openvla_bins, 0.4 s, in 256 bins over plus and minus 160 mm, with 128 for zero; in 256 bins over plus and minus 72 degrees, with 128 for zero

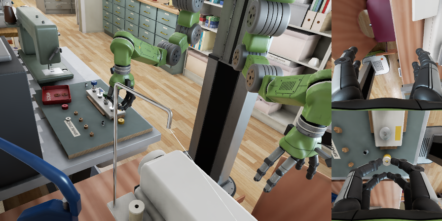R -180 -19 992, -12 85 52, 79 -23 56, 14, tips 18 -15 146, 18 15 146, -18 6 143, -18 -6 143. L 313 173 643, -12 85 52, -92 11 -38, 126, tips 18 74 147, 18 -74 147, -18 -74 147, -18 74 147. Base. Camera 625, 12 -85 -52

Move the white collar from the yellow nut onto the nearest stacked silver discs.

107 105 145 128 128 128 1 128 128 128 128 128 128 128 128 128 128 128 128 128 128 128 128 128 128 255 128 128 128 128 128 128 128 128 128 128 128 128 128 128 128
